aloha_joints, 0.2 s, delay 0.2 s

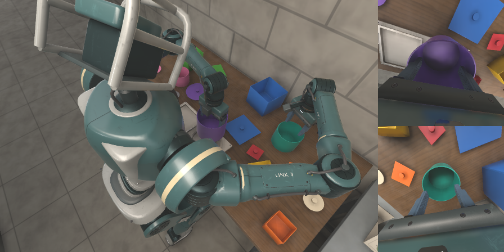R joints 88 40 -89 79 -92 89 -126, 547 -240 128, 0 -1 -100, 26 97 -1, 65. L joints 83 15 -87 117 -96 94 -74, 311 -7 129, 1 0 -100, 7 -100 0, 89. Torso joints 378. Base. Camera -59 -344 811, 34 45 -83, 78 -63 -2
[1.457, 0.260, -1.525, 2.050, -1.671, 1.642, -1.292, 0.81, 1.528, 0.692, -1.559, 1.372, -1.606, 1.555, -2.200, 0.59, 0.378, 0.000, 0.000, 0.000]

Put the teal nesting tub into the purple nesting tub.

[1.425, 0.167, -1.570, 2.103, -1.715, 1.627, -1.202, 0.84, 1.528, 0.691, -1.559, 1.371, -1.606, 1.555, -2.200, 0.59, 0.378, 0.000, 0.000, 0.000]
